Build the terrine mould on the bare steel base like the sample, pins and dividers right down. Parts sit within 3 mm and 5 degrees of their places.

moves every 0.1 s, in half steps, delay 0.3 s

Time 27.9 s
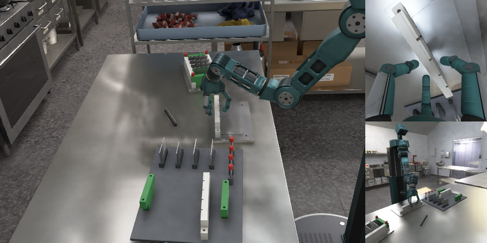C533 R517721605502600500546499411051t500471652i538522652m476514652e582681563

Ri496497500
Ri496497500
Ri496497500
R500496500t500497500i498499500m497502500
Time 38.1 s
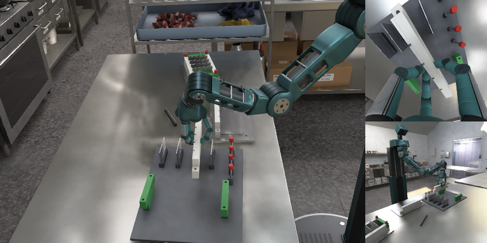C533 R497693520501600499543499410011t500494651i524514652m494503652e560662522

R525500604
R530500604
R537502602501500498500
R542502599
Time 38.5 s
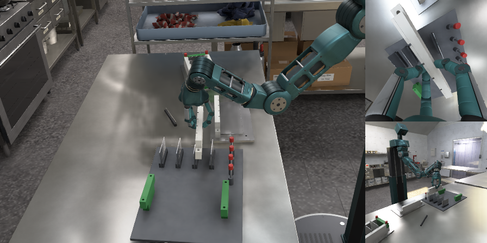C533 R500693542502600499544498410011t500494651i524514652m494503652e562668534

R547504597501498498500
R550504594
R555506591
R561508587501500498500
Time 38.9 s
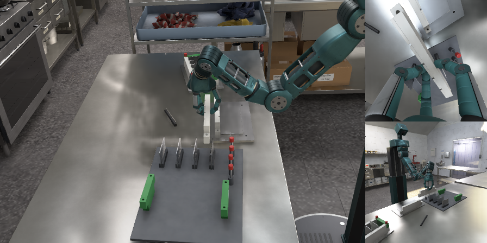C533 R508694563502600499544498410011t500494651i524514652m494503652e567673545

R567510583
R570510579
R575514575501498498500
R579516570
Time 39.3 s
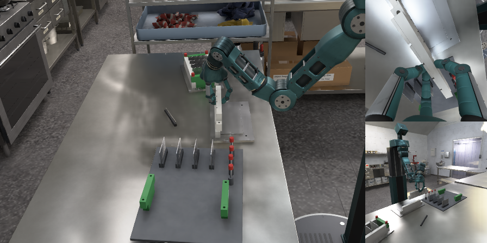C533 R520695583503600499545498411011t500494651i524514652m494503652e575678555

R584522563
R579532553501500498500
R554556534
R524574515
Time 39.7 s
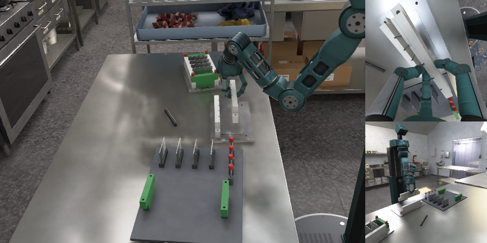C533 R536699598504600499546498411011t500494651i524514652m494503652e585684561

R506570502
R501548498
R498526499
R500512500
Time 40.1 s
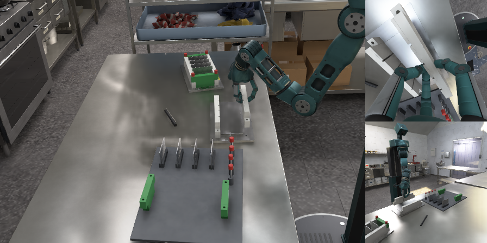C533 R546712604505600499546497411011t500494651i524514652m494503652e598689561

R500504500
hold
hold
hold
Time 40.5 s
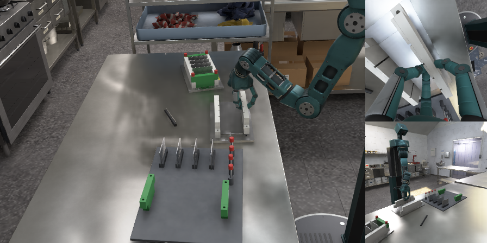C533 R546717604505600499546497411011t500494651i524514652m494503652e601690559

R500502500
R501506498
R503508499498500499500
R501510498
R500510500
